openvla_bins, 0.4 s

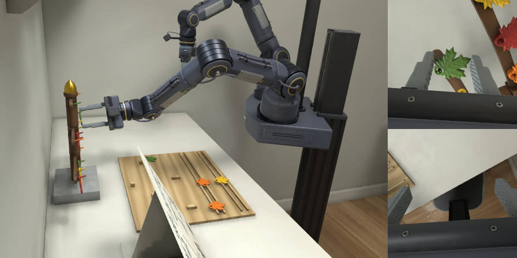R -35 -234 1462, -6 93 36, 12 -35 93, 110. L -364 -38 1147, -95 17 -25, 19 98 -5, 47. Base. Camera 591, 6 -93 -36

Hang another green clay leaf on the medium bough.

128 128 128 128 128 128 255 122 130 127 128 128 128 96 128 128 128
